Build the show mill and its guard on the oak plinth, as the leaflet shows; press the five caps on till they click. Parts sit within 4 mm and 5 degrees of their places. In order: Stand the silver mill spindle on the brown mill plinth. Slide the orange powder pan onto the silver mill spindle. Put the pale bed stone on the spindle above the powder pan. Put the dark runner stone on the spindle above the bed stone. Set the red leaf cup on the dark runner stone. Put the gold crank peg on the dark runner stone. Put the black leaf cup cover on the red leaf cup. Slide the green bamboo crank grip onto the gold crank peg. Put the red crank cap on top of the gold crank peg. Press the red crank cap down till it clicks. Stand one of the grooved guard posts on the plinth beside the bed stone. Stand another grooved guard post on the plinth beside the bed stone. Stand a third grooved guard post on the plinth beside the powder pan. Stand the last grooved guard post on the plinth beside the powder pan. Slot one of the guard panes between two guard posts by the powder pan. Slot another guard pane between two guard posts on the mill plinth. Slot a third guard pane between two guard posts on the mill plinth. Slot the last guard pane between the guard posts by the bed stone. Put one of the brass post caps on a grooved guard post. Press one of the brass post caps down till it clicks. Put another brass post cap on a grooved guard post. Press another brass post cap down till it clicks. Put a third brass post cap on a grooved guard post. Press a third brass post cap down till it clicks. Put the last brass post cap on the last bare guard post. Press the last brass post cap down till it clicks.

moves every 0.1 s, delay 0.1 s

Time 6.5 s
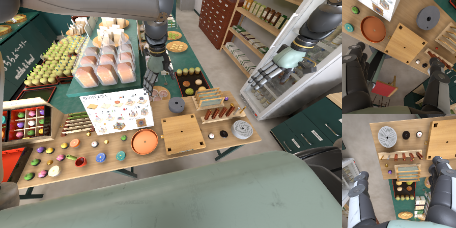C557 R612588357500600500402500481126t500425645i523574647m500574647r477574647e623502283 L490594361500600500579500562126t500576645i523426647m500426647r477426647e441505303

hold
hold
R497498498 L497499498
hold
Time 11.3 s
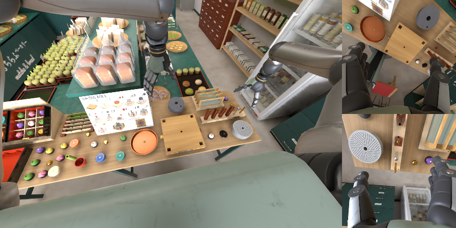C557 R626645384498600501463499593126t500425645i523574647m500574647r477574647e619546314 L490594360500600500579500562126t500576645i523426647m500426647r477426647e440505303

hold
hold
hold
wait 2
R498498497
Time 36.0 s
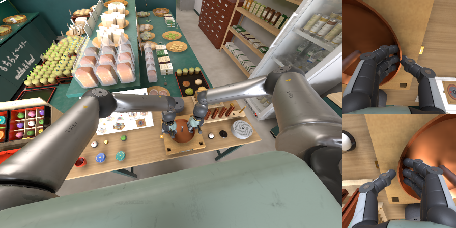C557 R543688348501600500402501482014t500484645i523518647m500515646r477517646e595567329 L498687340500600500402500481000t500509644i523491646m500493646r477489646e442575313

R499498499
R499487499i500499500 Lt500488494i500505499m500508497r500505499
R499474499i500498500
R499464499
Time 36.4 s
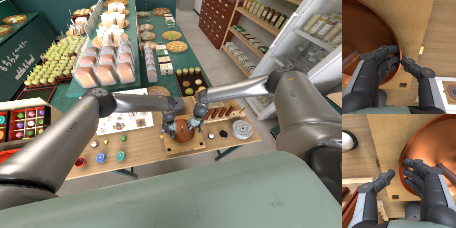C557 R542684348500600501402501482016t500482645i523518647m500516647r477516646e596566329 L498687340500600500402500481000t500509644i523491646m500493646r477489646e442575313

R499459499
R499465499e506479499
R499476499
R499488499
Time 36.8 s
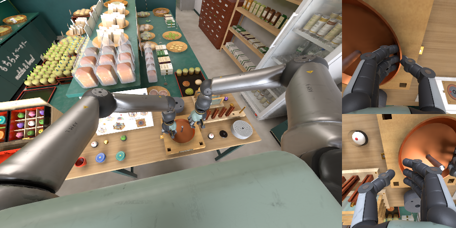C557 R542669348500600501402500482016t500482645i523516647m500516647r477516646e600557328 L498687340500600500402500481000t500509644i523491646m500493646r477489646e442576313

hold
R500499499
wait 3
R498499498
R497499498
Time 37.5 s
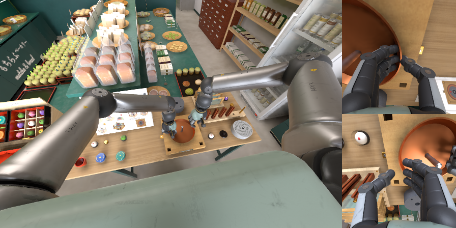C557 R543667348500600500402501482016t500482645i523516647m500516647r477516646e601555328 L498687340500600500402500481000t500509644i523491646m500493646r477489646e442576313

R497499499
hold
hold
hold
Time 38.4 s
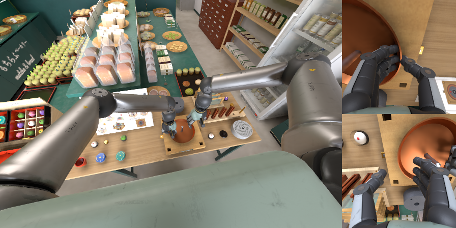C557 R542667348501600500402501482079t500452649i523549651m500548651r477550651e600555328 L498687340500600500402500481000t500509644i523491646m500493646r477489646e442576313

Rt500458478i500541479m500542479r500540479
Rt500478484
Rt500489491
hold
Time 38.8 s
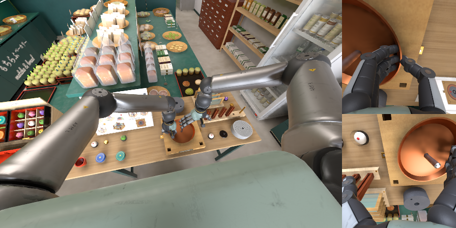C557 R542667348500600500402501482126t500402629i523600630m500601630r477600630e600555328 L498687340500600500402500481000t500509644i523491646m500493646r477489646e442576313

Rt500497497 Lm500507498
Rt500499499 Lt500494497i500502499m500503499r500503499
Lt500501500i500500501m500500499r500500501
Li500499500m500499500r500499500
Li500499500
Lt500500499i500499499m500499500r500499499
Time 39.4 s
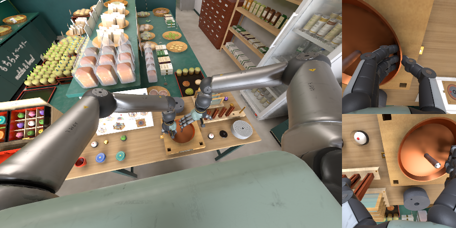C557 R542667348500600500402501482126t500397625i523600630m500602629r477600630e600555328 L498687340500600500402500481001t500511645i523490647m500492646r477488647e442576313

Lt500501500i500498500m500498500r500498500
Lt500506500i500494500m500493500r500494500
Lt500508500i500494500m500490500r500493500
Lt500506500i500496500m500490500r500492500
Ri500499500r500499500 Lm500492500r500494500
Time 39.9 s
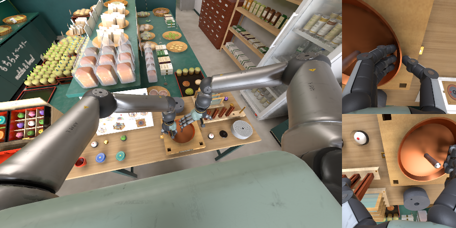C557 R542667348501600500402501482126t500397625i523600630m500602629r477600630e600555328 L498687340499600500402499481012t500516645i523485646m500486646r477483646e442576313

R507500499t500504504i500495503m500496503r500495503 L499492498
R519501500t500508507i500492505m500492505r500492505 L499480498m500497500
R534502500t500511509i500491506m500488507r500491506 L494475498m500502500r500502500
R545503500t500512510i500490507m500489506r500490507 L487478495m500504500r500504500
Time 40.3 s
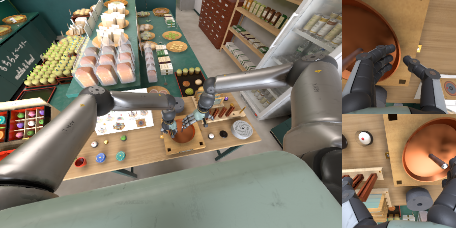C557 R548667348501600500402501481126t500401629i523595633m500597633r477595633e604555326 L498682339500600500402500481020t500518645i523484646m500480646r477478646e441574314

R551504501t500510508i500496502m500490506r500496502e532497476 L474486491r500505500
R551506501t500504504i500497502m500497502r500497502e529498476 L462492488e464490498
R550507500500500500500t500504503i500497502m500496503r500497502e528505473 L453495486e456490494
R550508499t500503502i500496503m500499501r500496503e527508471 L450494486e455491491
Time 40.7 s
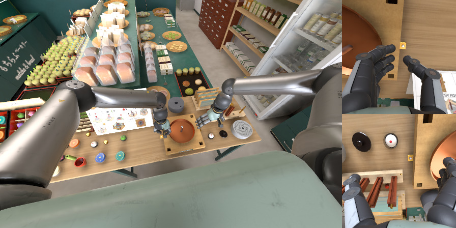C557 R570670349500600500402500482126t500410636i523588638m500587638r477588638e617554316 L485677336499600501402499481016t500518645i523484646m500484646r477483646e428568314

R551509498t500502501i500498501m500498501r500498501 L454495486e459492489
R553509499m500499501 L459496487499500500500e464494488
R553509499 L467497489e471494489
R552509499 L473497492
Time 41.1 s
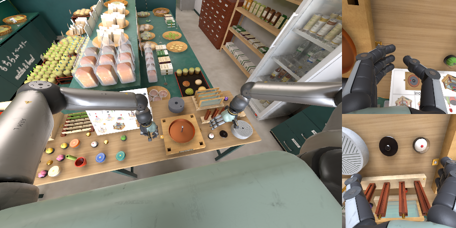C557 R593674349500600500402500482126t500413638i523585639m500586639r477585639e628556303 L466675331500600500402500481016t500518645i523484646m500484646r477483646e409565309

R550509499 L480497494500500500500
R550508499 L485498495
R545507500 L491499497
R540507499
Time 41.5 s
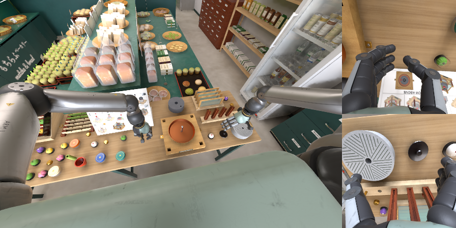C557 R616678349500600500402500482126t500413638i523586639m500586640r477586639e633557295 L458674329500600500402500481016t500518645i523484646m500484646r477483646e401563306

R533505499
R528504499
R519503499 L499500498
R513501499
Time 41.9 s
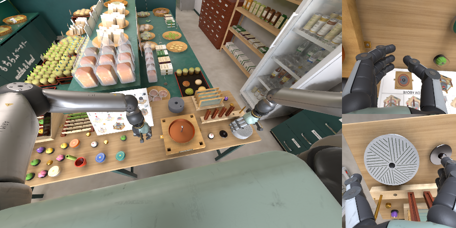C557 R629681349500600500402500482126t500413638i523586639m500586640r477586639e634558293 L458674329500600500402500481016t500518645i523484646m500484646r477483646e400563305

R507500498
L499499499
R500499499
hold
hold
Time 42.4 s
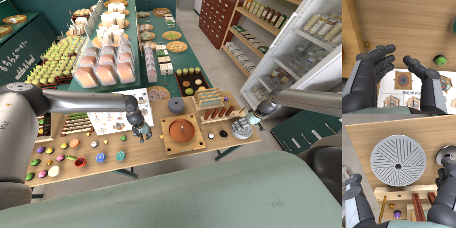C557 R633682349500600501402500482126t500413638i523586639m500586640r477586639e634559293 L458674329500600500402500481016t500518645i523484646m500484646r477483646e400563305

hold
hold
L498499498
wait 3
R500506499
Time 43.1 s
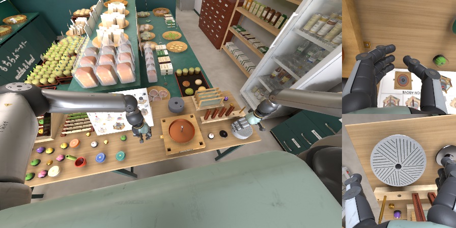C557 R632682349500600501402500482126t500413638i523586639m500586640r477586639e634559293 L457674329500600500402500481016t500518645i523484646m500484646r477483646e400563305

R500514499
R499517498
R499516498
R499514498 L499500499
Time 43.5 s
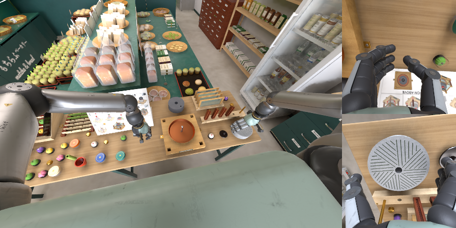C557 R633687349500600500402500482126t500413638i523586639m500586640r477586639e633561295 L457674329500600500402500481016t500518645i523484646m500484646r477483646e400563305

R499511499500500500500
R499506499
hold
hold
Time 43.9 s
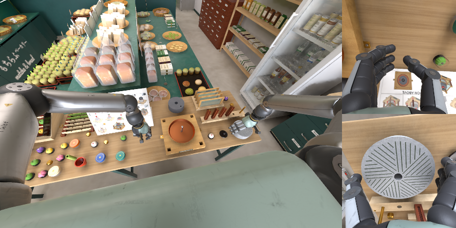C557 R633692349500600500402500482126t500413638i523586639m500586640r477586639e631564298 L457674329500600500402500481016t500518645i523484646m500484646r477483646e400563305

Rt500502501i500500501m500497502r500500501
Rt500505503i500496503m500494504r500496503
Rm500494504
Ri500494504m500494504r500494504
Rt500503502i500494503m500493503r500494503
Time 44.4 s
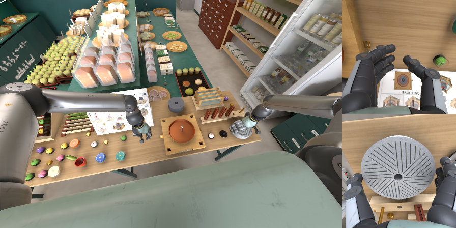C557 R633692349500600500402500482126t500416639i523584641m500581643r477584641e631564298 L457674329500600500402500481016t500518645i523484646m500484646r477483646e400563305

Rt500503502i500495503m500493503r500495503
Rt500503502i500494503m500493502r500494503
Rt500504503m500501500
Rt500504502i500496502r500496502
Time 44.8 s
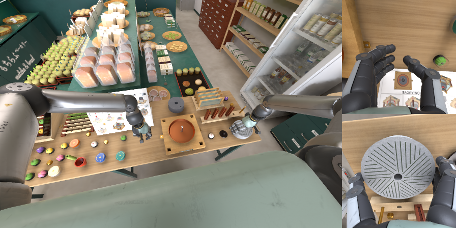C557 R632692349500600500402500482126t500418641i523578645m500575646r477578644e631564298 L457674329500600500402500481016t500518645i523484646m500484646r477483646e400563305

Rt500499499i500496501r500496501
Rt500499499i500496501r500496501
Ri500495501r500495501
Ri500495500r500495500
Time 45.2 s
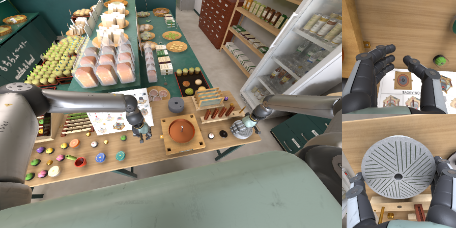C557 R633692349500600500402500482126t500418641i523571647m500578645r477571647e631564298 L457674329500600500402500481016t500518645i523484646m500484646r477483646e400563305

Ri500495500r500495500
Ri500501500r500498500
Rt500522509i500492503m500488504r500492503
Rt500542511i500481505m500478507r500482505
Rt500557508i500471504m500470507r500471504
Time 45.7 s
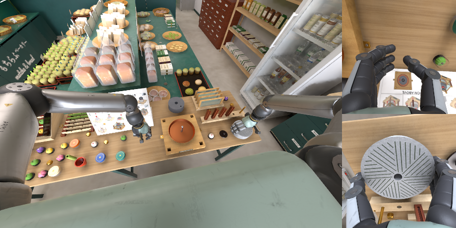C557 R633692349500600500402500482126t500421643i523569647m500575646r477569647e631564298 L457674329500600500402500481016t500518645i523484646m500484646r477483646e400563305

Ri500470504r500470504
Rt500556506i500468503m500469506r500468503
Rr500468503
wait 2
R499488498
R497476498
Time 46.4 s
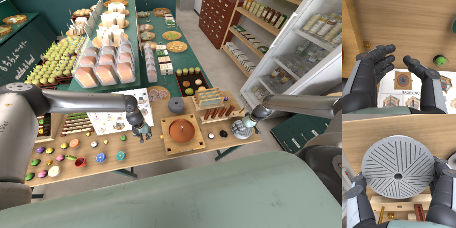C557 R633692349501600500402501481126t500423644i523568647m500573646r477567647e631564298 L457674329500600500402500481016t500518645i523484646m500484646r477483646e400563305

R489464500
R476453500
R462457498
R452466497
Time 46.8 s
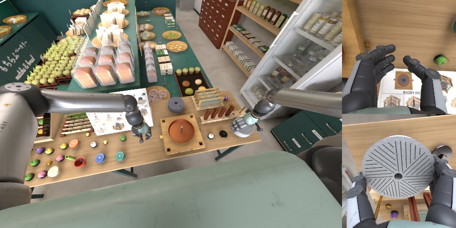C557 R625679348500600500402500482126t500422644i523568647m500573646r477567647e634559291 L456674328500600500402500481016t500518645i523484646m500484646r477483646e398562304

R447475497
R446478499
R447480498500500500500e490497519
R447480496t500555506m500471506e488497521
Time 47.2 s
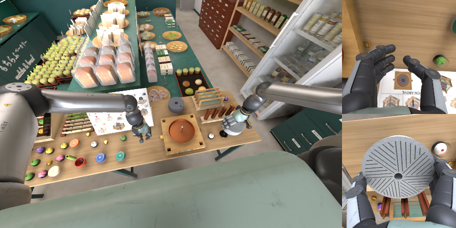C557 R604671347501600500402501482126t500423644i523568647m500573646r477568647e634557292 L457674328500600500402500481016t500518645i523484646m500484646r477483646e399562304

R448479496e485497524
R446479495e483499525
R446480496e479499528
R446481495e478495529
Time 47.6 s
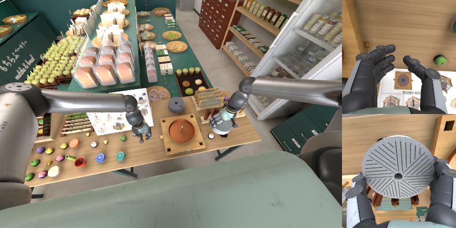C557 R581665346501600500402501482126t500423644i523568647m500573646r477568647e629556302 L457674328500600500402500481016t500518645i523484646m500484646r477483646e399563304

R448482496
R446482496
R446483496t500554506i500468503r500468503
R446485496501500500500
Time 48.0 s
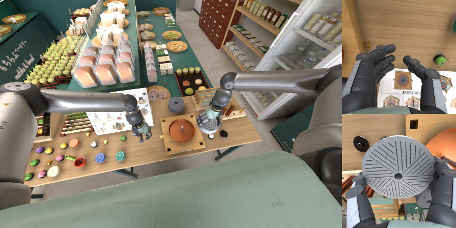C557 R558659345501600500402501482126t500423644i523568647m500573646r477568647e618554314 L457673328500600500402500481016t500518645i523484646m500484646r477483646e399562304

R448487496
R447489496e457499528
R453491496e458499524
R459494497e462500519
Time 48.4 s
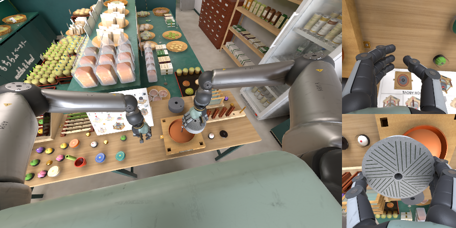C557 R536657344501600501402501482126t500423644i523568647m500573646r477568647e602555327 L458674328500600500402500481016t500518645i523484646m500484646r477483646e400562304

R467496497t500553507i500467503r500467503e468502514
R473495497e475502510
R482495497e480502507
R488495497e485500505
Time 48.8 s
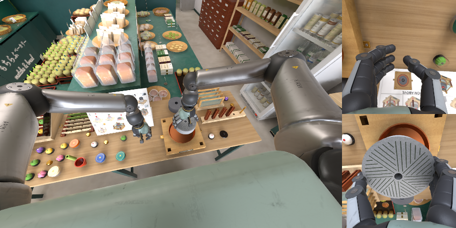C557 R522657343501600501402501482126t500422644i523568647m500573646r477568647e589556333 L458674328500600500402500481016t500518645i523484646m500484646r477483646e400562304

R494495498e491498503
Re496499501
hold
hold
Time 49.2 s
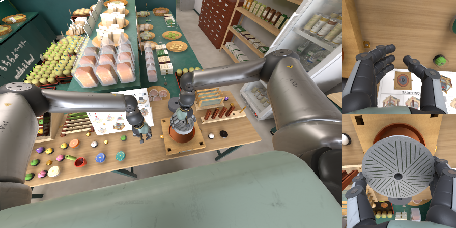C557 R520658343501600501402501482126t500422644i523568647m500573646r477568647e586557334 L458674328500600500402500481016t500518645i523484646m500484646r477483646e400562304

hold
R500500498
R500507498t500552507
R500509497
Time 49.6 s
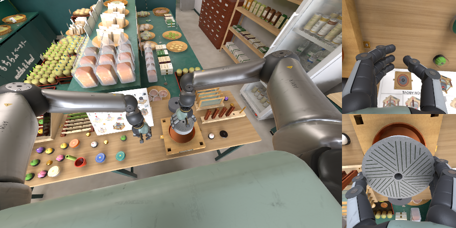C557 R520659343501600501402501482126t500422644i523568647m500573646r477567647e586557334 L458674328500600500402500481016t500518645i523484646m500484646r477483646e400562304

R499508498
R500509498t500558506i500471503r500471503
R500512498
R500517498
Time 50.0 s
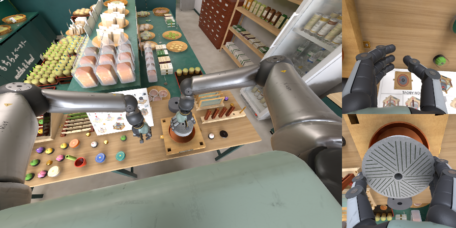C557 R520666343501600501402501482126t500423644i523568647m500573646r477568647e585561334 L458674328500600500402500481016t500518645i523484646m500484646r477483646e400562304

R500519498
R499519498e491512500
R499518499e491511500
R500512498e493509500
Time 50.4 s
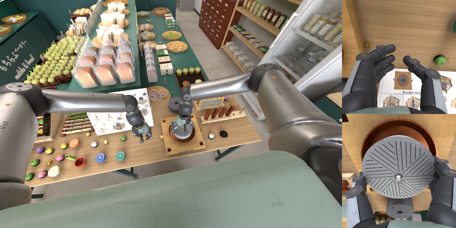C557 R520677343501600501402501482126t500423644i523568647m500573646r477568647e583568333 L458674328500600500402500481016t500518645i523484646m500484646r477483646e400563304

R500506498500500500500e495506500
R499502499e496504500
R499501499e496504500
R500499498e497500501
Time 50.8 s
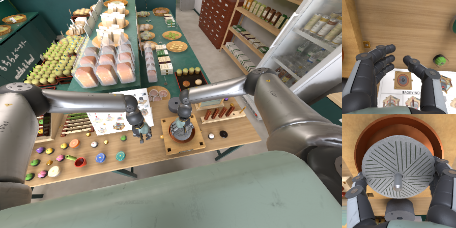C557 R520682343501600500402501482126t500423644i523568647m500573646r477568647e581571333 L458674328500600500402500481016t500518645i523484646m500484646r477483646e400563304

Re497501501
hold
hold
R500495499
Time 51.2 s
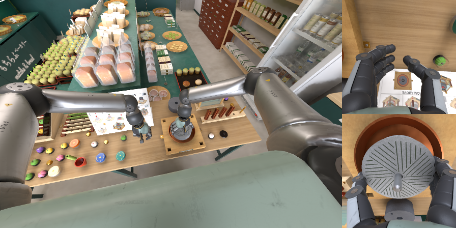C557 R520682343501600500402501482126t500423644i523568647m500573646r477568647e581571334 L458674328500600500402500481016t500518645i523484646m500484646r477483646e400563305

hold
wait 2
R500494498500500500500
hold
hold
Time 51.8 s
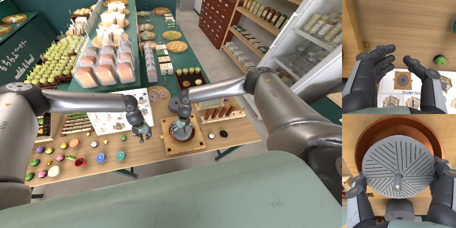C557 R520682343502600500402502482126t500423644i523568647m500573646r477568647e581571333 L458674328500600500402500481016t500518645i523484646m500484646r477483646e400562304

hold
Rt500555507i500472504m500471507r500472504
R499499499t500526507i500487503m500487504r500487503
Rt500499500i500500501m500500501r500500501
Ri500501500m500501500r500501500
hold
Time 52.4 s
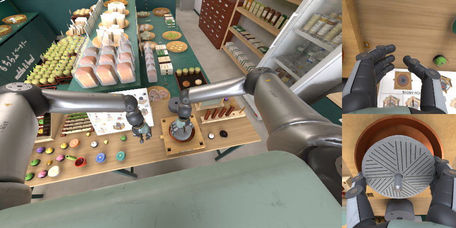C557 R520682343501600500402501482126t500421643i523570647m500575646r477569647e581571334 L458674328500600500402500481016t500518645i523484646m500484646r477483646e400562305

R500499499t500501501i500501500m500499500r500501500
Rt500501500m500501500
Rt500498498i500506499m500504497r500506499
Rt500496496i500510496m500508495r500510496
Rt500495497m500506497
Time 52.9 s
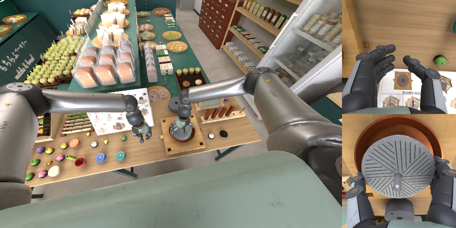C557 R520682343501600500402501482126t500419642i523572646m500577645r477572646e581571334 L458674328500600500402500481016t500518645i523484646m500484646r477483646e400563305

Rt500498499m500503499
Rt500501501m500499501
hold
hold
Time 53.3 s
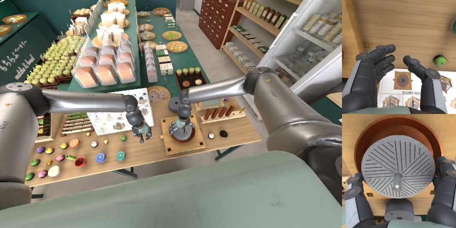C557 R520682343501600500402501482126t500417640i523581643m500581643r477580643e581571334 L458674328500600500402500481016t500518645i523484646m500484646r477483646e400563305

hold
R501493499
R501484498r500501500
R500479502t500496497i500504497m500504497r500504497
R498480507i500505497r500505497
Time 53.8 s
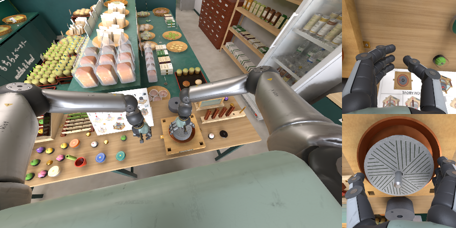C557 R520679343501600500402501482126t500417641i523581643m500581643r477581643e582569334 L458674328500600500402500481016t500518645i523484646m500484646r477483646e400563305

R496487517500499500500m500504497
R493495530500497500500
R490499540500497500500
R488500547500497501500e472496507
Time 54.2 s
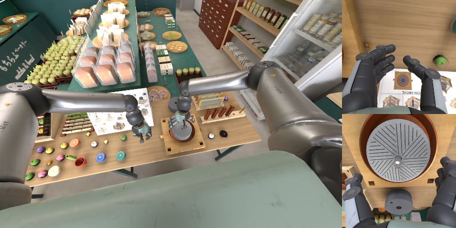C557 R519674351501600500402501480126t500414638i523585640m500585640r477585640e580566335 L458674329500600500402500481016t500518645i523484646m500484646r477483646e400563305

R489500547500497501500t500499500 L500499499
R491500542501497500500
R493500531501498500500
R495500521501498500500
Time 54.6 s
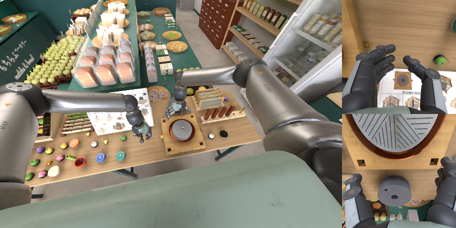C557 R514674371500600500403500476126t500413638i523585640m500585640r477585640e569565337 L458674328500600500402500481016t500518645i523484646m500484646r477483646e400562305

R498499511
hold
hold
hold
